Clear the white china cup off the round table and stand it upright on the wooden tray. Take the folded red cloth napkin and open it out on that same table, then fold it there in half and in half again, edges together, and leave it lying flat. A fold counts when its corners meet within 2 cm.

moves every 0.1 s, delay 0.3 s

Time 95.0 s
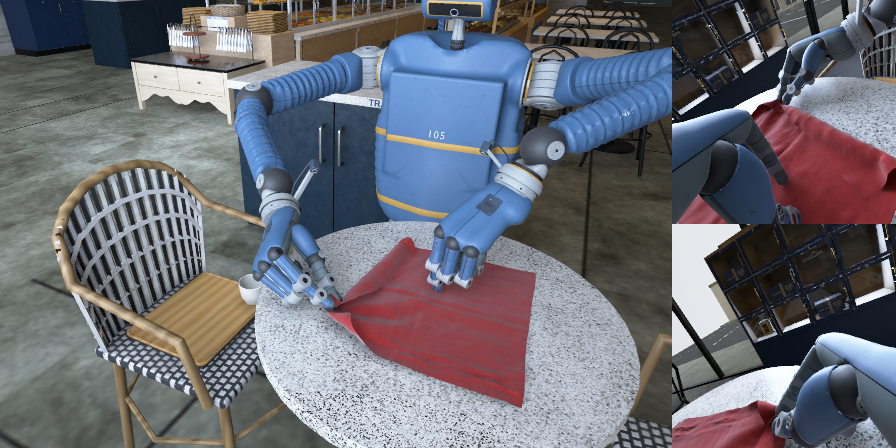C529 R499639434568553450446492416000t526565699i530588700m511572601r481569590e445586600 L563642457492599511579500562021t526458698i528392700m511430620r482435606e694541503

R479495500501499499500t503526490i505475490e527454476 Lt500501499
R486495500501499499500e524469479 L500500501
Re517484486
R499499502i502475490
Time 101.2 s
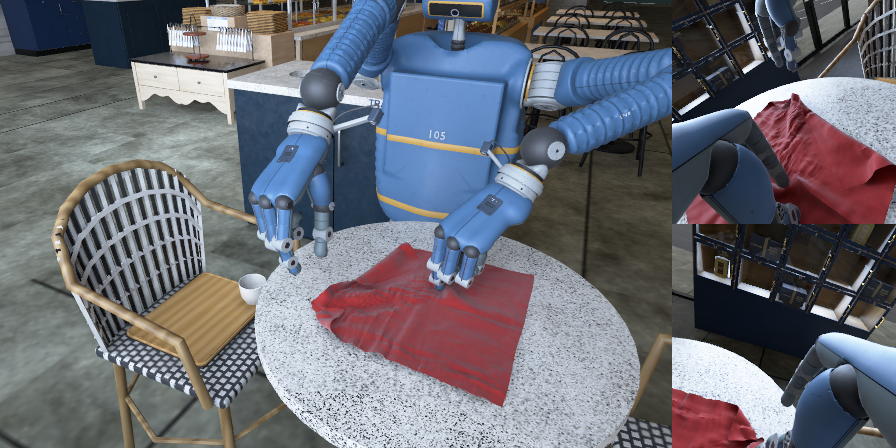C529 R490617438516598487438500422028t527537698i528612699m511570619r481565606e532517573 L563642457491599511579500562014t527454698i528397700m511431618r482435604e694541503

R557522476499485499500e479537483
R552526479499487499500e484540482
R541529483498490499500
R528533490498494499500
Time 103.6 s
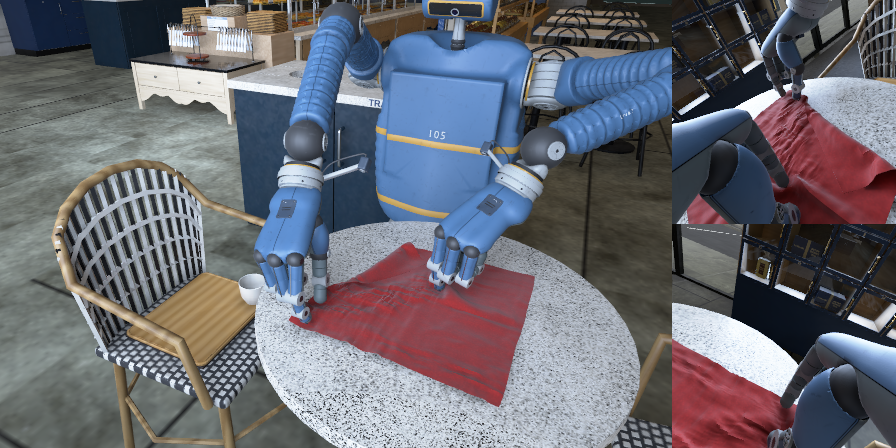C529 R491641433518598491458500409021t527542698i528609699m511569610r481565598e506530569 L563642457491599511579500562014t527454698i528397700m511431618r482435604e694541503

R476489508t500499500
R483475511499501499500
R491459514
R497445517499502498500
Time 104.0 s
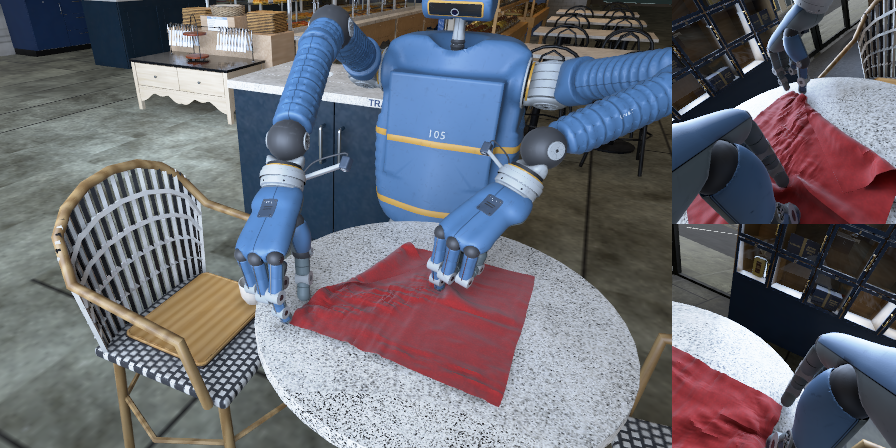C529 R482641434519598491458500409027t527538698i527612700m511570619r481564606e500532570 L563642457491599511579500562014t527454698i528397700m511431618r482435604e694541503

R501439518500502498500
R501447517500502498500
R501459513
R500475508
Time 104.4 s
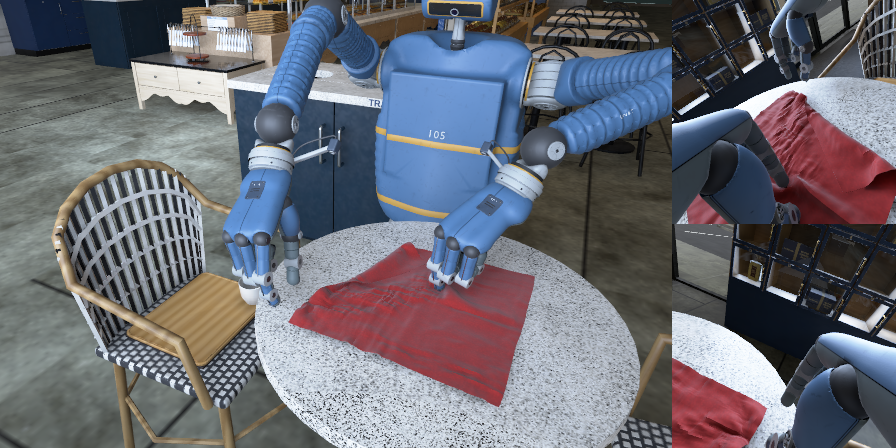C529 R478631437519598489457499410027t527538698i527612700m511570619r481564606e497524575 L563642457491599511579500562014t527454698i528397700m511431618r482435604e695541503

R500487505501500499500
hold
hold
hold
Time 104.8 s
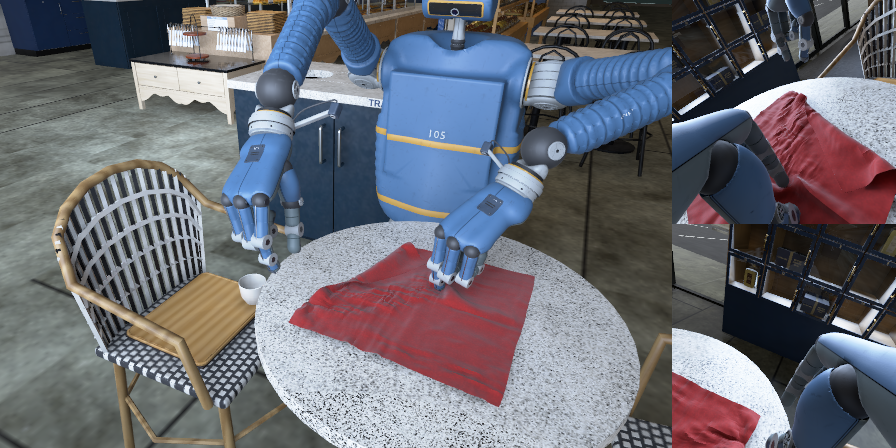C529 R478616441520597488455499411027t527538698i527612700m511570619r481564606e498513581 L563642457491599511579500562014t527454698i528397700m511431618r482435604e694541503

hold
L500492501
R501499502 L502485500
R507499506499501500500 L508475500500503500500e508502502
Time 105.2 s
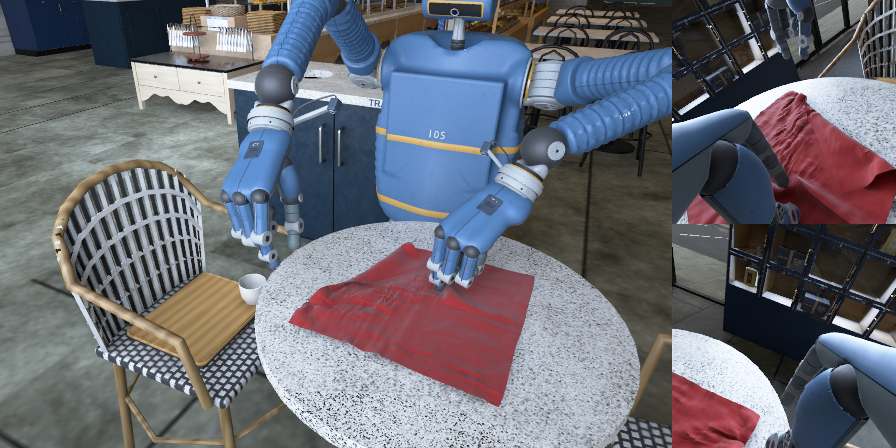C529 R478615442521597489455500411027t527538698i527612700m511570619r481564606e498513581 L563642457491599511579500562014t527454698i528397700m511431618r482435604e694541503

R515499511499503501500 L516469500500506500500t500504500i500495500m500499502r500501502e516506504
R529499520498505502500 L525474500501512500500
R542501528497508503500 L531481500501517501500i499496500
R552502535496509504500 L535490500502521501500
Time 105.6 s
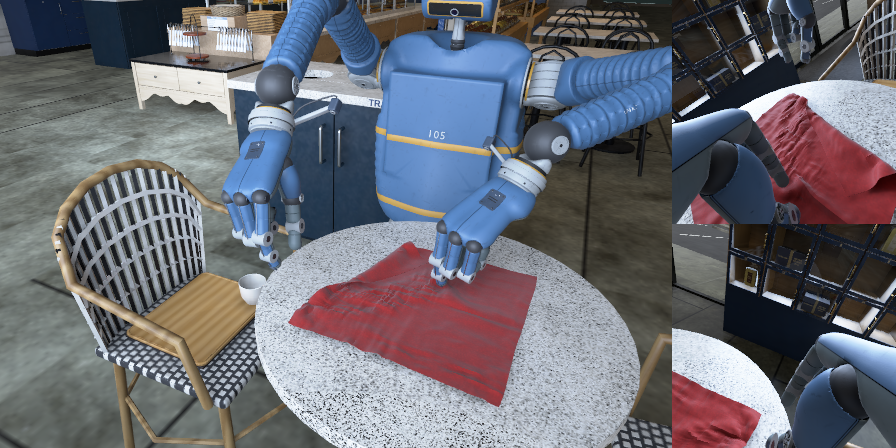C529 R479616442521597489455500411027t527538698i527612700m511570619r481564606e498513581 L565637456491599511579500561014t527454698i528397700m511430618r482435605e696540503

R554503538497510505500 L536495500502522501500
R543503532498508504500 L528497500502518501500
R529502522500506503500 L518499501502512501500
R516502514 L509500501501507500500
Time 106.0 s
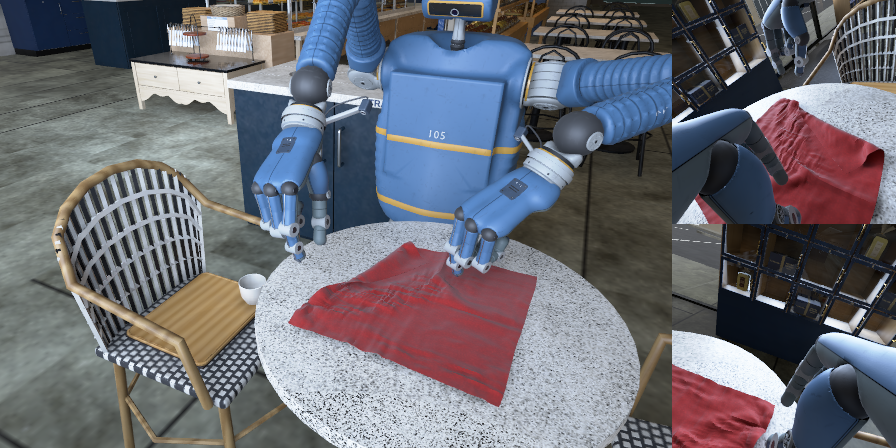C529 R492616450517597482448494415027t527538698i527612700m511570619r481564606e513502585 L575632456493599513589500546021t527458698i528392700m511429620r482436606e705544505

R512501510501502501500 L505500501500504500500
R511500509 L506499502500504499500
R512499509500502501500 L507499502500504500500
R512499509 L507498501
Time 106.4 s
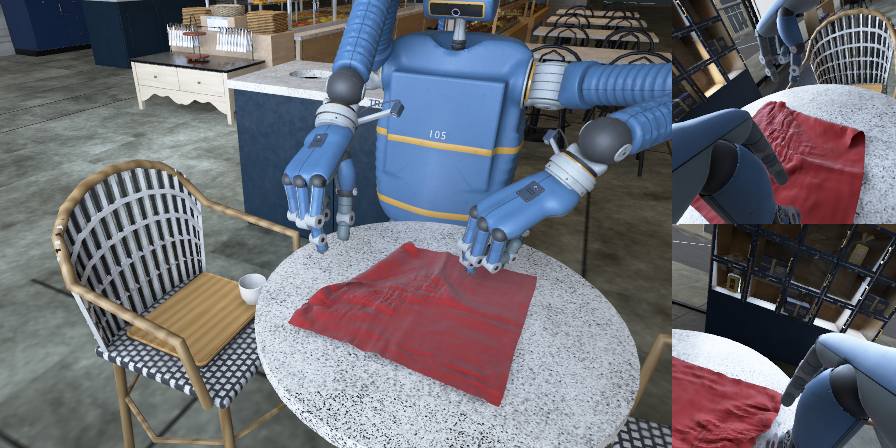C529 R502617457512597479442490419028t527538698i527612700m511570619r481564606e534496588 L581632456494599516594501533021t527458698i528392700m511429620r482436606e709550506

R512500508500502501500e513504497 L506499501501503500500
R511500508500502501500e507503498 L505499501501504500500
R511500509500502501500e504502499 L504499501500504500500
R511500508499502500500e501501499 L504500501500504500500
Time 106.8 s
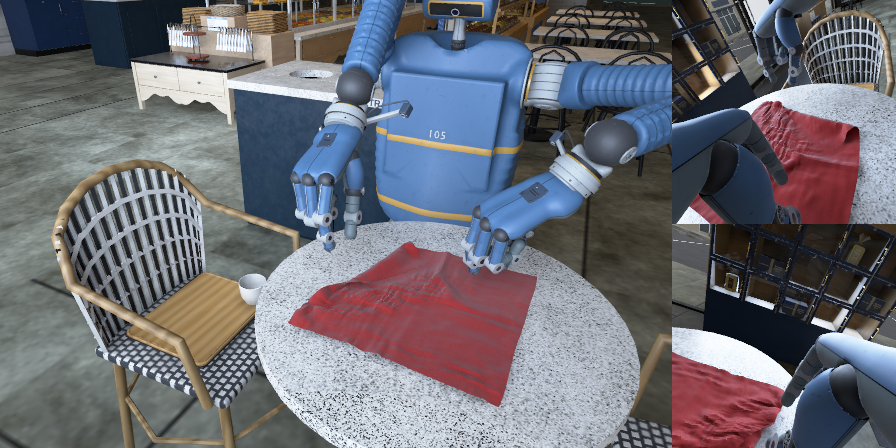C529 R506618459511597479441489420028t527538698i527612700m511570619r481564606e540496589 L583632456494599516596501529021t527458698i528392700m511429620r482436606e710552506

R512500509499502500500e500501499 L504502501
R513500508499502501500e497500499 L504503501
R514501508500502501500e495501499 L502504502
R514501508500502501500e493501498 L502504501
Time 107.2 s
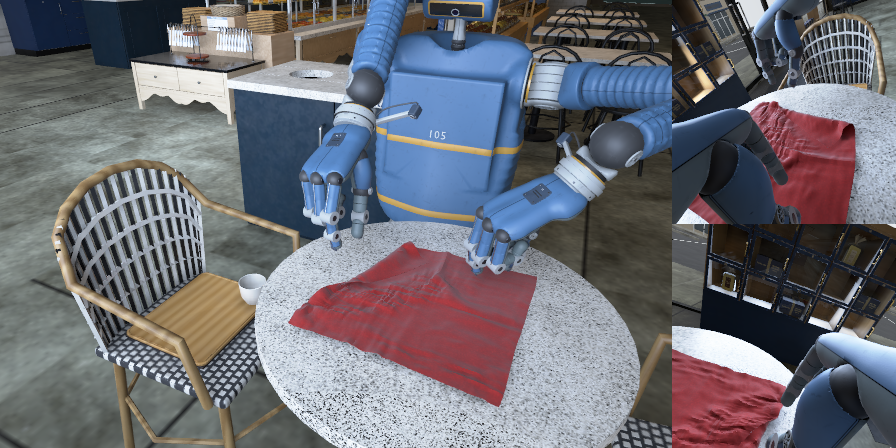C529 R509618461509597478439488422028t527538698i527612700m511570619r481564606e544495591 L585633456495598517597501525021t527458698i528392700m511429620r482436606e710553506

R514501507499502501500e491500499 L502505501500501499500
R513500507499502501500e491500498 L502505501
R513500507499502501500e491500498 L502505502
R513501507499502501500e491500498 L501505502
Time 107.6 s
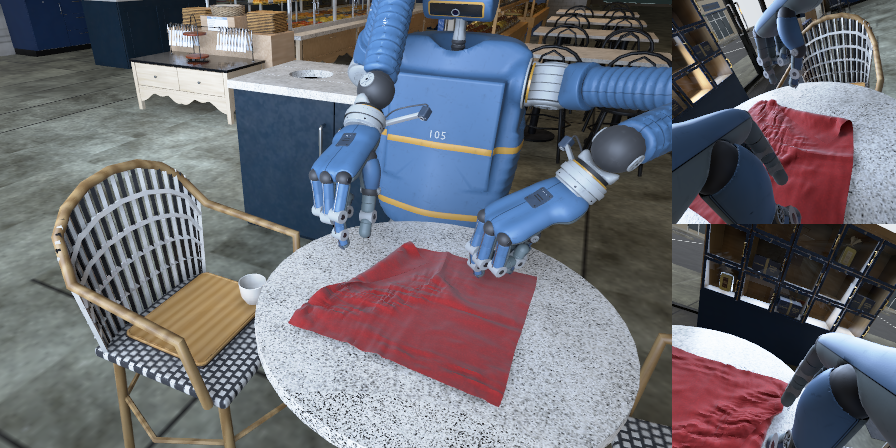C529 R513619463508597477437487423028t527538698i527612700m511570619r481564606e546494592 L585634456495598517597501524021t527458698i528392700m511429620r482436606e710554506

R514501508499502500500e490501497 L501505502
R520503510499503501500e492501498 L501506501
R535508515498505503500e494501498 L501510501
R552513520497508505500e496503495 L501513501
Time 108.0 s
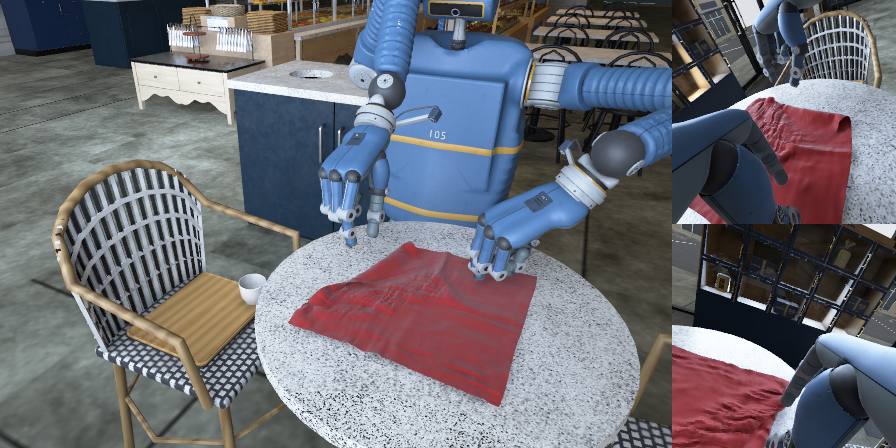C529 R517619465506597476435485425028t527538698i527612700m511570619r481564606e548493593 L586636456496598517597500523021t527458698i528392700m511429620r482436606e710555506

R563516521496509506500e496508490 L500513501
R564518520496509506500e492515483 L500510501
R553523517497507504500e487521476
R538528513498505502500e481526471
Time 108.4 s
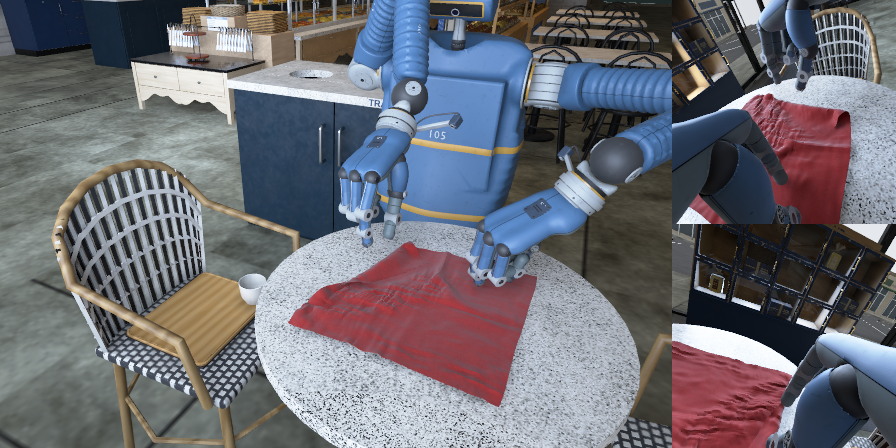C529 R528622469500596473431481430028t527538698i527612700m511570619r481564606e549492595 L587640456496598517597499523021t527458698i528392700m511429620r482436606e710556505

R522533508e475529468
R510532504e471529470 L499503502500501500500
R503526502501500499500e472525475
R501518502e475520480
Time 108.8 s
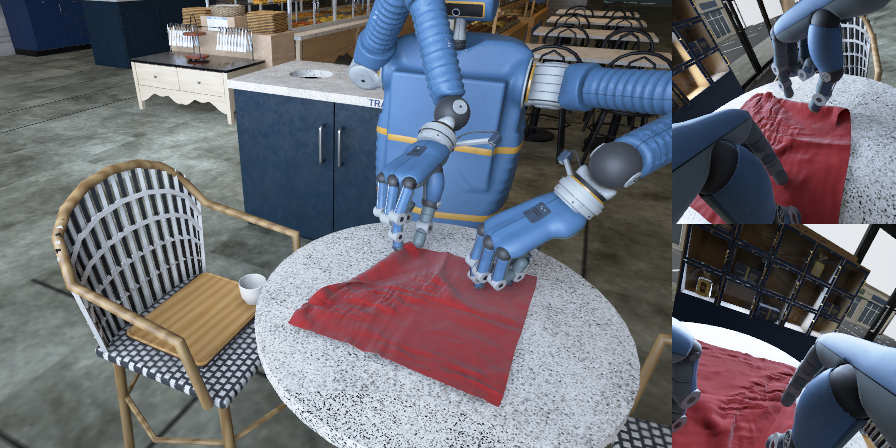C529 R544629473492595469427473437028t527538698i527612700m511570619r481564606e549496590 L587642456496598517597500523021t527458698i528393700m511429620r482436606e710557505

R500512502e478516484 Lt499499500i500498500
R499508502e482514487
R500505501
hold
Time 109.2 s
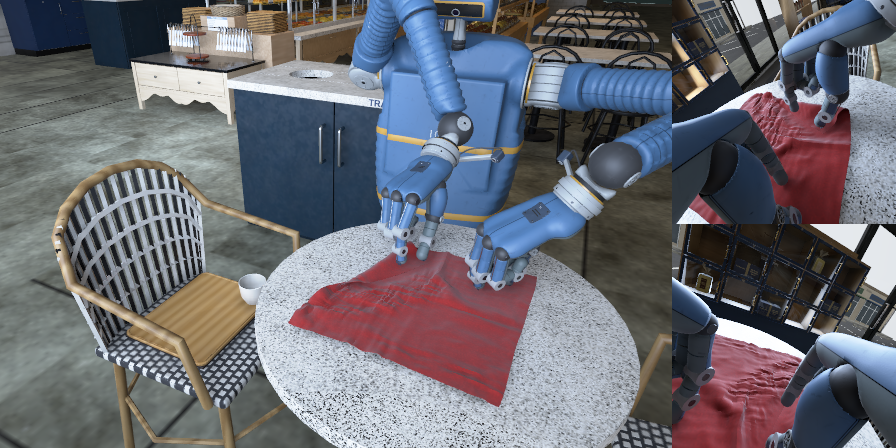C529 R546638474492595470427473438028t527538698i527612700m511570619r481564606e541503583 L586642455496598517597500523021t527459698i528393700m511429620r482436606e710557505

Li499499500
L500502502t498499501
hold
hold
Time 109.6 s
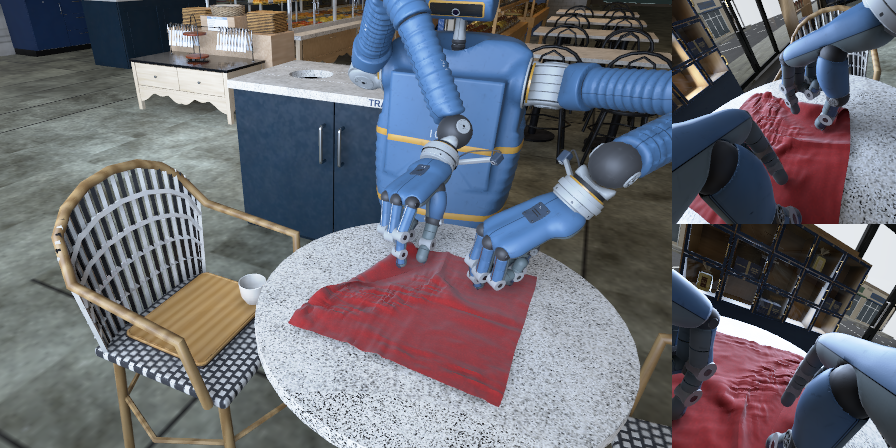C529 R546639474492595470427474437027t527538698i527612700m511570619r481564606e537505581 L586642455497598517597499523022t527459698i528392700m511429620r482436606e709557505

L500503502
R498500503 Li500500501
R496500505e492505496 Lt498499499
R492499508t499499500e485504496 Li500501500
R490499511e479504496
